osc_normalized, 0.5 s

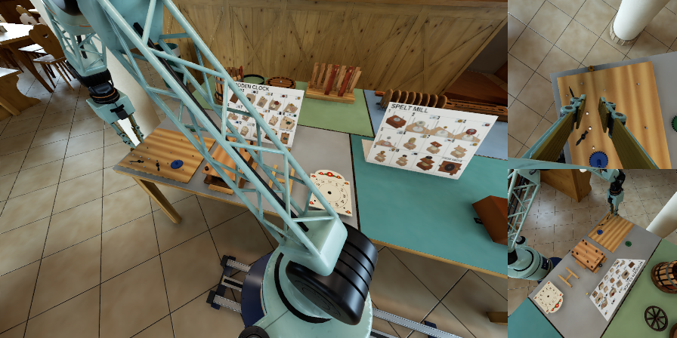R 912 364 99, 11 5 -99, 43 -90 1, 33. Base. Head -30 50. Camera 47 172 671, 55 -32 -77, -50 -87 0

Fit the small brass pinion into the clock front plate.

[0.395, 0.295, -0.144, 0.029, -0.031, 0.434, 0.63, 0.000, 0.000, 0.000, 0.000, 0.000]
